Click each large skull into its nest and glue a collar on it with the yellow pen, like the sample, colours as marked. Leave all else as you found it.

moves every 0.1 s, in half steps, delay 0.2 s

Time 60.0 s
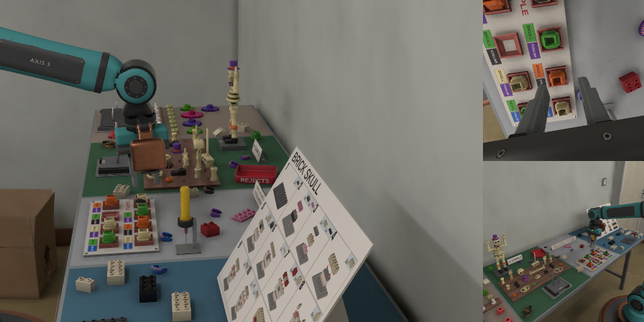C519 R442640612506600501596494526037

R502492654487478489500
R505498657487478489500
R505502659486478491500
R507504657486478491500
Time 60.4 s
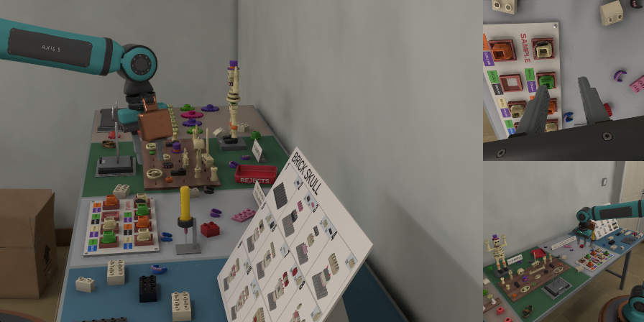C519 R442637638514599493592490538037

R507506657484476491500
R507504657484476491500
R507502657483476493500
R508498655483478493500
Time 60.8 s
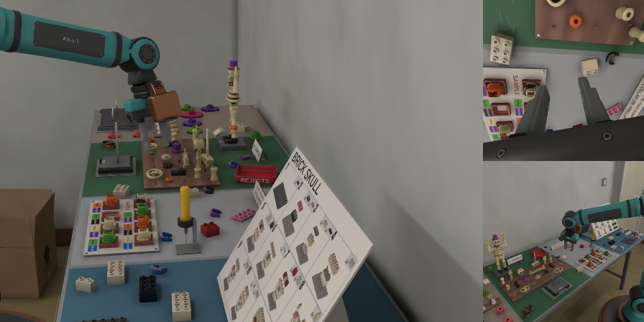C519 R443638665521597485585490551037

R508496655483478495500
R508494655483478495500
R508494655481478494500
R507494653481480494500
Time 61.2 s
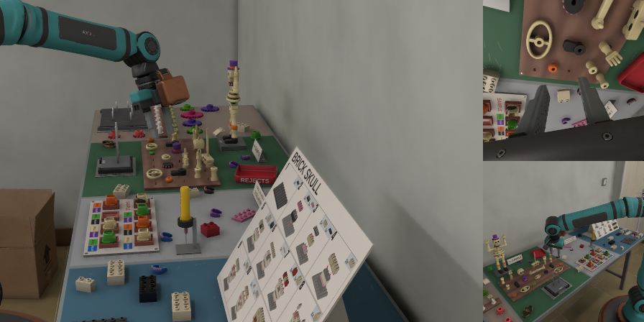C519 R445637692527594478577493563037

R507494653481480494500
R507494653481480494500
R509494654480480496500
R513496653480480496500
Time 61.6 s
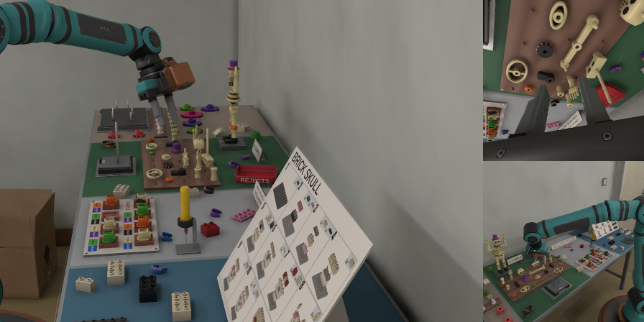C519 R446636719533590471569498573037

R517498652480480498500
R522500651480480498500
R529502649480480498500
R538504648479480500500
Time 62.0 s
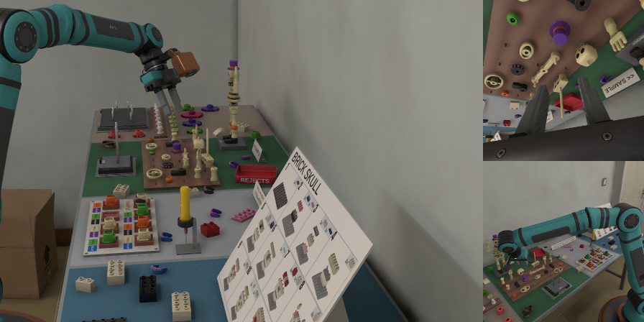C519 R448636746539585464559507580037

R549506645477480499500
R561510639477482499500
R576516626479484500500
R588518607485488500500
